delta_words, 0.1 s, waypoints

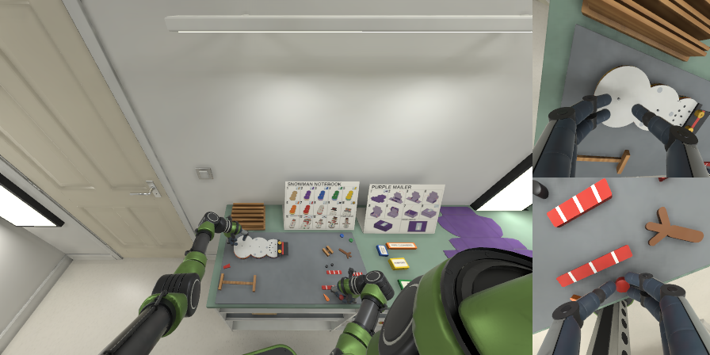R 341 963 248, 0 100 0, 94 0 -34, 13, tips 0 -16 145, 12 14 147, -12 15 147. L -141 907 492, 20 98 5, 95 -21 23, 28, tips 0 23 145, 12 -22 147, -12 -22 146. Base. Camera 1849, 0 68 73, 100 0 0

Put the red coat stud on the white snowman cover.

R left 11 up 23 away 7 cw 1 tipleft 1 close 13t500503499i500498499m500497499 L right 1 tipaway 0 open 1t500500500i500500500m500499501 B500500500
